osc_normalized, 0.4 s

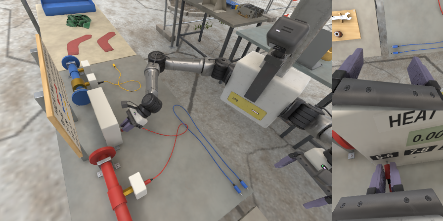R 651 -326 75, 78 -20 -59, -24 -97 1, 13. L 479 256 288, 37 -17 -91, -49 -87 -3, 94. Base. Camera 847 81 710, -50 -42 -76, -72 69 8

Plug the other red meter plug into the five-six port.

[0.088, -0.032, 0.013, 0.002, -0.007, 0.000, 0.99, 0.000, 0.000, 0.000, 0.000, 0.000, 0.000, -1.00, -0.002, 0.001, 0.000]
